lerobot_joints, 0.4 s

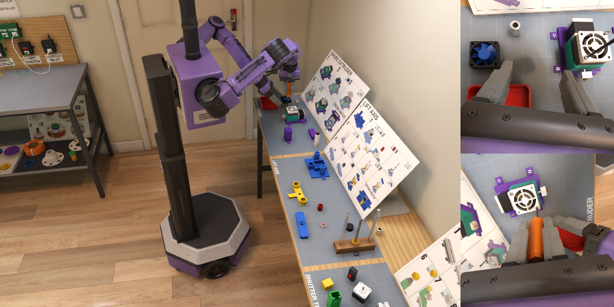R joints 121 -4 49 77 114 74 142, 510 44 158, 0 0 -100, -96 27 0, 20. L joints 95 53 57 126 13 54 66, 498 125 70, 62 -27 -73, -40 -92 0, 70. Torso joints 754. Base. Camera -204 -1418 1119, 20 74 -64, 95 -30 -5
{"right_j1.pos": 120.6, "right_j2.pos": -3.8, "right_j3.pos": 49.4, "right_j4.pos": 76.7, "right_j5.pos": 114.2, "right_j6.pos": 74.4, "right_j7.pos": 142.4, "right_grip.pos": 21, "left_j1.pos": 95.4, "left_j2.pos": 53.3, "left_j3.pos": 56.8, "left_j4.pos": 126.1, "left_j5.pos": 12.8, "left_j6.pos": 54.1, "left_j7.pos": 65.7, "left_grip.pos": 74, "t1.pos": 754.2, "forward.pos": 0.0, "left.pos": 0.0, "turn_left.pos": 0.0}

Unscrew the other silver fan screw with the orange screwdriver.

{"right_j1.pos": 119.5, "right_j2.pos": -3.7, "right_j3.pos": 49.5, "right_j4.pos": 76.5, "right_j5.pos": 113.3, "right_j6.pos": 73.9, "right_j7.pos": 138.0, "right_grip.pos": 0, "left_j1.pos": 95.4, "left_j2.pos": 53.3, "left_j3.pos": 56.8, "left_j4.pos": 126.1, "left_j5.pos": 12.8, "left_j6.pos": 54.0, "left_j7.pos": 65.7, "left_grip.pos": 74, "t1.pos": 754.2, "forward.pos": 0.0, "left.pos": 0.0, "turn_left.pos": 0.0}
